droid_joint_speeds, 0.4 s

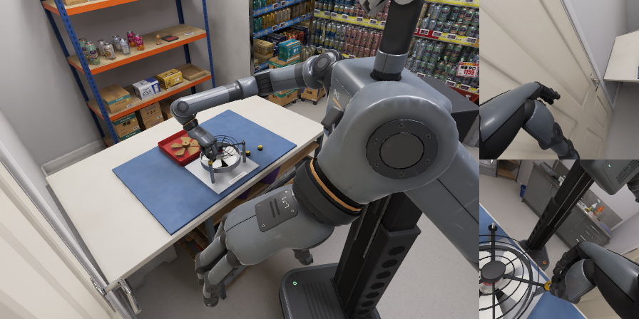R joints 38 55 -37 76 98 -106 -116, 507 -341 188, -1 1 -100, -74 67 1, 17, tips 17 29 123, 25 61 124, 6 63 125, -14 42 56. L joints -5 88 50 121 94 -97 28, 429 416 615, 0 0 -100, -100 0 0, 96, tips 17 13 122, 29 -106 123, 6 -107 125, -18 -107 121. Torso joints 863. Base. Camera 459 601 946, -6 -76 -65, -99 12 -5

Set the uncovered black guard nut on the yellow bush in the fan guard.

[0.01, -0.04, -0.02, -0.09, -0.04, 0.02, -0.06, 0.98, 0.000, 0.000, 0.000, 0.000, 0.000, 0.000, 0.000, 0.000, 0.000, 0.000, 0.000, 0.000, 0.00, 0.00, 0.00, 0.00, 0.00, 0.00, 0.00, 0.00, 0.000, 0.000, 0.000, 0.000, 0.000, 0.000, 0.000, 0.000, 0.000, 0.000, 0.000, 0.000, 0.000, 0.000, 0.000, 0.000]
